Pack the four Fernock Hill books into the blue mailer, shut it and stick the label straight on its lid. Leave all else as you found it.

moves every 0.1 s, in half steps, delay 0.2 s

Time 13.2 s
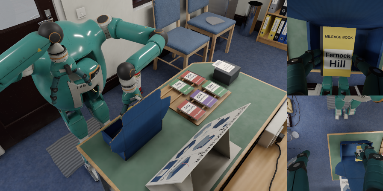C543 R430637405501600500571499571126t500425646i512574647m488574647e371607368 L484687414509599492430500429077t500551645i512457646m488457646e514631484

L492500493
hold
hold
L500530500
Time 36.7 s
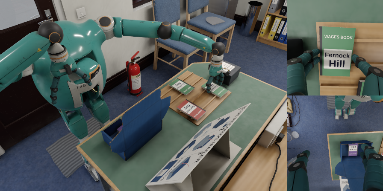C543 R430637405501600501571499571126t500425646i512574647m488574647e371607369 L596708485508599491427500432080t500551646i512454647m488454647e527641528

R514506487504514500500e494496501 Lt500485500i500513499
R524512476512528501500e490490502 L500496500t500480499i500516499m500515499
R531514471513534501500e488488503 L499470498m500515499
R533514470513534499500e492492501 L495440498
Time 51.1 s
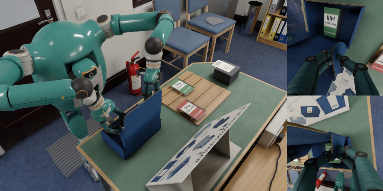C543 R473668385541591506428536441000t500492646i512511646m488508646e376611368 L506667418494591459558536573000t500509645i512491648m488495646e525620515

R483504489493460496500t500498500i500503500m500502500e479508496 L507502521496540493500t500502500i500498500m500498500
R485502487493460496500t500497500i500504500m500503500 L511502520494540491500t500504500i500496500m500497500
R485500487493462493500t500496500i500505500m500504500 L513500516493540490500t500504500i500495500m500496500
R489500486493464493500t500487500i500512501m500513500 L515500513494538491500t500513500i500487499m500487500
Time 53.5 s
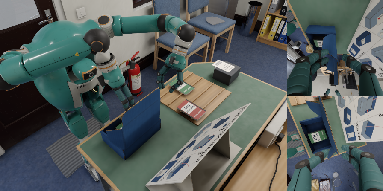C543 R485633387524597491556479420032t500475646i512524647m488524646e402595384 L523656427465583457569492428032t500525645i512476647m488476647e527628522

R544498536480482503500 L517500500487532490500
R522500520487490501500 L510502501493520493500
R507500507
L499500499
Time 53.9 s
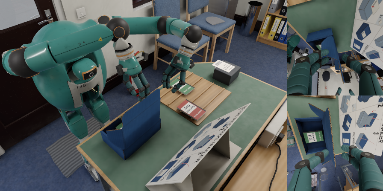C543 R495633395522595479568469433032t500475646i512524647m488524646e411594392 L527656428460582458550481415032t500525645i512476647m488476647e527629520

hold
R501502499t500505499i500496500m500496500 Lt500504500i500496500m500495500
R504516496t500506499i500495500 Lt500506500i500494500m500494500
R506530494t500506500i500495500m500496500
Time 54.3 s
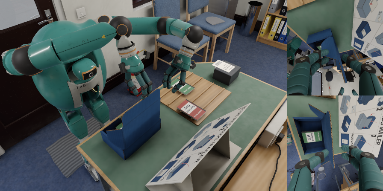C543 R496633395522595478568469434032t500475646i512524647m488524646e411594392 L527656427460582458548480415032t500525645i512476647m488476647e527629519

R503536494t500505500i500495500m500496500 Lm500497500
R501534499t500504500i500495500m500496500
R500534500t500505500i500495500m500496500
R500530500t500505500i500495500m500496500
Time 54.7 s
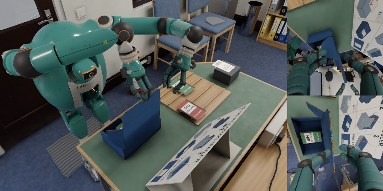C543 R496639394522595478568469434019t500482645i512518647m488519646e412597390 L527656427460582458549480415044t500531645i512470647m488471647e527629519

R500518500t500505500i500495500m500496500
Rt500505500i500495500m500496500
Rt500505500i500495500m500496500
Rt500505500i500495500m500495500
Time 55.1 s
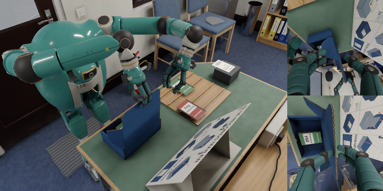C543 R497644395522595478568469434008t500488645i512512647m488514646e412599389 L527656427460582458549480415044t500531645i512470647m488470647e527629519

Rt500505500i500495500m500495500
R499500501t500499500i500499500m500495500 L500500500
R490502510493498493500t500502499i500497499m500499500
R480504517486498486500t500508496i500493497m500496498e468482484
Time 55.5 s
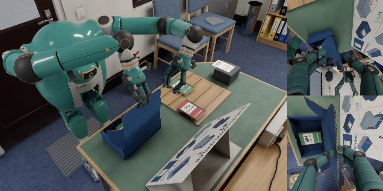C543 R497644395522595478568469434001t500491646i512509648m488510647e412599389 L527656428460582458549480415044t500531645i512470647m488470647e527629520

R474508522482500481500t500515493i500488495m500492496
R474510522480500480500t500518491i500485493m500488494
R477514520482500481500m500488494
R480518520482500481500t500515492i500484492
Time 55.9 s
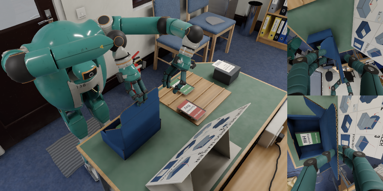C543 R493645398532589468564455438000t500493645i512508647m488509646e405595386 L527656428460582458549480415044t500531645i512470647m488470647e527629520

R480524520480500480500m500487494
R480528517480500480500t500514493
R482534515482500481500
R484540513482500481500
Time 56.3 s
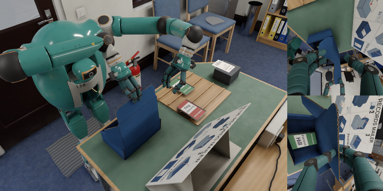C543 R488646403546577456556436446000t500495644i512509647m488510646e401594384 L526656428460582458549480415044t500531645i512470647m488470647e527629519

R487544510480500480500i500483493m500486494e516508504
R489548508480500483500
R491550506480500483500
R494550503483500483500
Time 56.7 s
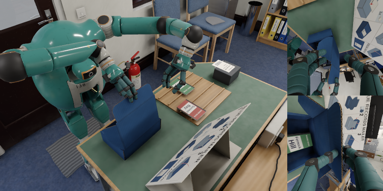C543 R485650406558561445544421457000t500502640i512514648m488514647e403594385 L526657428460582458549480415044t500531645i512470647m488470647e527630519

R500542500490500490500
hold
R506526494t500500502
hold
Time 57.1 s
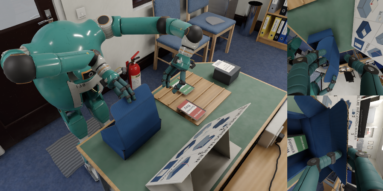C543 R483654408564546439533411467000t500507636i512517649m488518648e407598386 L526657428460582458549480415044t500531645i512470647m488470647e527630519

hold
hold
L503498497
L506498497
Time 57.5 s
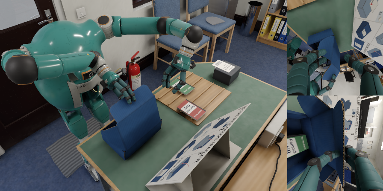C543 R483655407564547439533412467000t500504640i512516649m488517648e407598386 L527656428460582458549480415044t500531645i512470647m488470647e527630519

hold
hold
hold
Rt500505497
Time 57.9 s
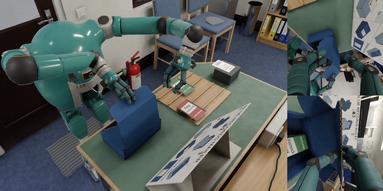C543 R483655407564547439533412467000t500503640i512517650m488517648e407598386 L527656428460582458548480415044t500531645i512470647m488470647e527629519

Rt500505498i500480492m500482494
R503524497504502507500t500502499i500491497m500493498 L499502499
R500536500507502510500t500499500i500501500m500501500 L497502500
R499544499508500511500t500498500i500501500m500501500 L497502500
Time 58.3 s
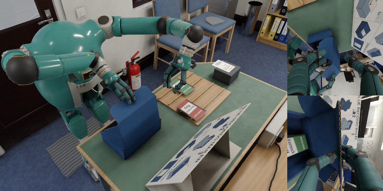C543 R483656407564547439533412467000t500503640i512517650m488517648e408599386 L527656428460582458549480415044t500531645i512470647m488470647e527629519

R500540497510500513500t500498499i500501499m500501499
R503536497511500514500t500498499i500500499m500501499
R503534497511500514500t500486501i500502497m500504498e500508497
R503534497511500514500t500474502i500506496m500510497
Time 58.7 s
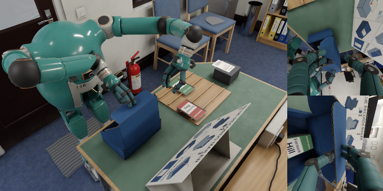C543 R483662408561554442539416462010t500497642i512525650m488524649e408602385 L526656428461582458549480415044t500531645i512470647m488470647e527629520

R504530496511500514500t500471502i500505495m500511496
R503524497510500510500t500479502i500502496
R500516497t500493501i500496497
R494496503506500509500t500500501i500492499
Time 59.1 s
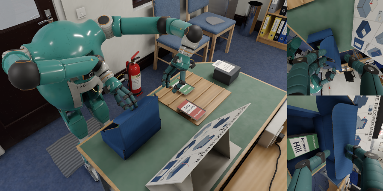C543 R483667408557562446545422457051t500470644i512538646m488537646e408603384 L526656428460582458549480415044t500531645i512470647m488470647e527629520

R490472507508502511500i500489499m500499500
R496450501515502518500i500489500m500496501
R506440492521502524500t500501500i500490500m500493502 L500502500
R507438482525498523500i500493501m500492502
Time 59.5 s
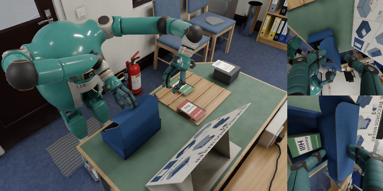C543 R481663409553568449549426453053t500467645i512535645m488540645e405599384 L526656428460582458549480415044t500531645i512470647m488470647e527629520

R499446476528496520500i500498501m500494501e458480486
R482462465530490510500i500502501e434496467
R462478453533486499500i500504501e404518448
R451492445534484495500i500503501e389534444
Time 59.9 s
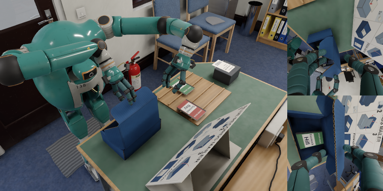C543 R481651406542583464560445442045t500468645i512527646m488532647e394595380 L526656428460582458549480415044t500531645i512470647m488470647e527629520

R448494442535482493500e386538453
R449496443535482493500e393538465
R451498445534482495500
R454496445534482495500
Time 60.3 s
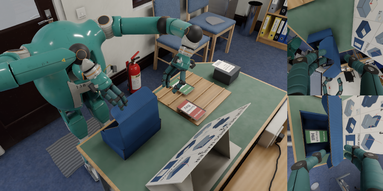C543 R471649395549587492565457437046t500468645i512531647m488531647e371602370 L526656428460582458549480415044t500531645i512470647m488470647e527630520

R457502445534482495500
R466508440534484492500
R479516436534484492500
R496532431533482493500
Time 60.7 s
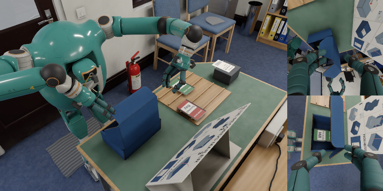C543 R461648383552583519571470437046t500468645i512531647m488531647e355611367 L526656428460582458549480415044t500531645i512470647m488470647e527629520

R512544427533482493500
R519546434528484495500
R517538446523488494500
R512522469514494497500
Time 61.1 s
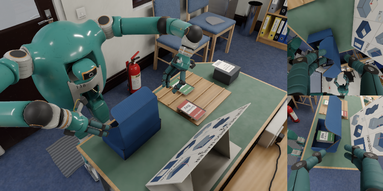C543 R461655368553572545577481440046t500468645i512531647m488531647e361623365 L526656428461582458549480415044t500531645i512470647m488470647e527629520

hold
hold
R500502500
hold
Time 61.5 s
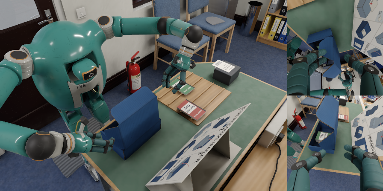C543 R463658363552567554580484442046t500468645i512531647m488531647e365627364 L526656428461582458549480415044t500531645i512470647m488470647e527629520

hold
hold
L497502500
hold
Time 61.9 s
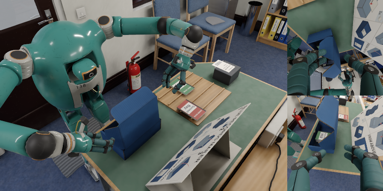C543 R463659363552567553580484442046t500468645i512531647m488531647e365627364 L526656428460582458549480415044t500531645i512470647m488470647e527629520

R500502500 L499502501
hold
hold
R508514511499498499500 L492518494499500499500
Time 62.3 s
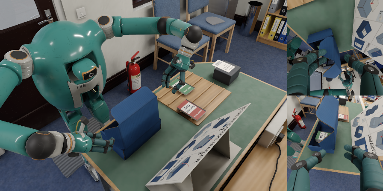C543 R463659363552567553580484442046t500468645i512531647m488531647e365627364 L526657428460582458549480415044t500531645i512470647m488470647e527630520

R515530524497498497500e500506500 L482536487497500497500
R520538531497500497500 L476546484496500496500
R517532528496500496500 L476540487496500496500
R513524527497500497500 L475528491
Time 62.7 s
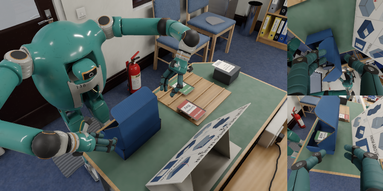C543 R466664367553567552580482442046t500468645i512531647m488531647e365628364 L523663426462582457548478415044t500531645i512470647m488470647e527633521

R508514528 L475516494499500499500
R504508530499500499500 L475508494
R504508530 L475508494499500499500
R508506528499500499500 L473504493
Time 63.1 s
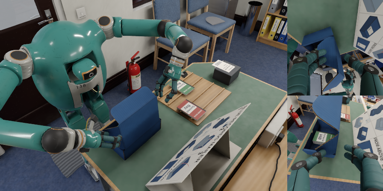C543 R468668373554567551580480443046t500468645i512531647m488531647e364629364 L517667424463582456548476416044t500531645i512470647m488470647e527635522

R511504528497500497500 L475504489499500499500
R515502527 L476502484497500497500
R515502524497500497500 L477502486497500497500
R503508525496500493500 L477506497494500494500
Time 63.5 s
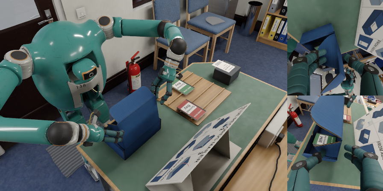C543 R470668379555567550579478443046t500468645i512531647m488531647e364630364 L512668422465582455547474416044t500531645i512470647m488470647e527635521

R490514524492500489500 L476512510490500490500
R480520522487502487500e462496501 L476518518487500487500
R479520524487500487500e459494501 L476520521486500486500
R477526522487500487500t500499501e460500503 L479524524486500486500
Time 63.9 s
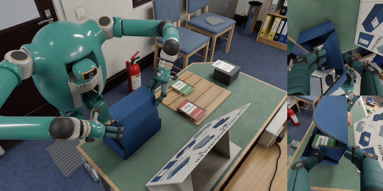C543 R469671384559566546577469445046t500468645i512531647m488531647e360630364 L507670423470581450545466418044t500531645i512470647m488470647e527636525

R477530520487500487500e462504504 L480526522486500489500
R480526517487500484500 L480524520486500489500
R480532517487500487500i500497500 L481530518487500487500
R482536515487500487500t500501500i500496500 L484532515489500486500
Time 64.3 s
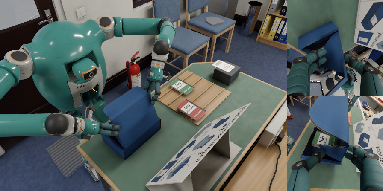C543 R465676388566564539573455448049t500467646i512533647m488531647e351630365 L503675428478578441541453422045t500531645i512470647m488470647e527638535

R484534513487500487500 L487530515487500484500
R486530508485496490500i500495499 L487526513490504484500
R490522504482494496500t500501499i500495499 L490520510494510483500
R492514497476490504500i500494499m500497499 L496510507500516480500m500501500
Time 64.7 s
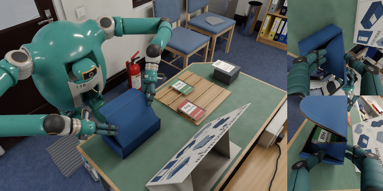C543 R461682391572561533569444455049t500467646i512533647m488533647e346631366 L500681431486575435534442426045t500532645i512470647m488469647e526640541

R493508493472486508500 L497504506506522477500e503482489
R493506490467486510500 L499500504510524476500
R492506491470486510500t500501500i500494499m500498500 L497500506510522476500m500502500
R490508493477490508500m500500501 L496504507507518482500
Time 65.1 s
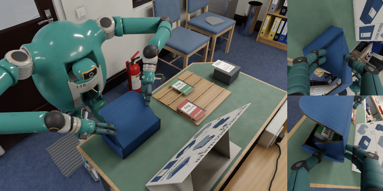C543 R460684390567569526574439473047t500468645i512533647m488531646e348628366 L499683432489579439513441421045t500532645i512470647m488469647e527638539

R492510497486494506500i500493499 L494506506504510487500m500501500
R494508500m500501500 L496506504503504494500
Rt500499500i500492499 Lm500499500
L500500500
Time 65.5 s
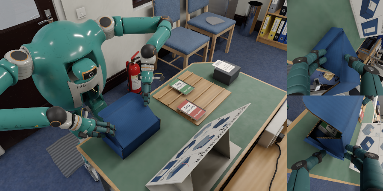C543 R458686389563575521578439484046t500468645i512533647m488531647e349627366 L498684434491582443500443418044t500532645i512470647m488471647e527637538

Ri500491499
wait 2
Ri500491498
Ri500491498 L500498500
Ri500491498
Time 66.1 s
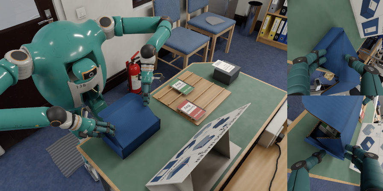C543 R458686389563575521578439484047t500468645i512532647m488531646e349627366 L498684434491582443500443418045t500532645i512470647m488470647e527637538

hold
Ri500492499
hold
R497490494500502500500t500495500i500499500m500505500
R494468486499506501500i500500499e493476504
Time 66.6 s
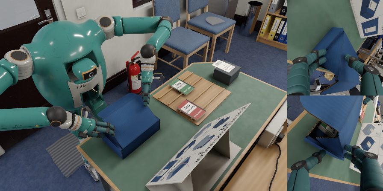C543 R458686389563575521578439484046t500468645i512530646m488531646e349627366 L498684434491582443500443418045t500532645i512470647m488470647e527637538

R492450489501512507500i500502500
R487448504507518516500i500505500
R483452517511520523500i500506501
R480454522511522526500
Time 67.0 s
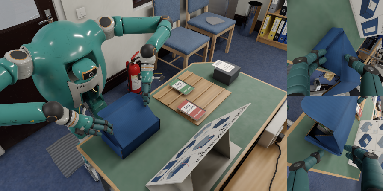C543 R456677388560578518579444476053t500463645i512531646m488536646e348621366 L498684434491582443500443418045t500532645i512470647m488470647e527636538

R483458528510522527500
R493466532510522527500 Lt500498501
R507474538511522526500
R521484544511522526500 Lt500498500
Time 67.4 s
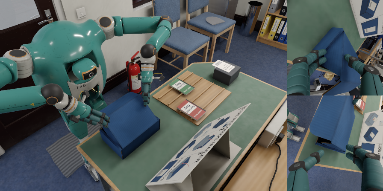C543 R452669394547587516583462459056t500463645i512535647m488536646e352614367 L498684434491582443500443418045t500532645i512470647m488470647e527636538

R531492548513522527500e585480503
R536498551513522527500e592480508
R541500553511522526500
R542502554511522526500
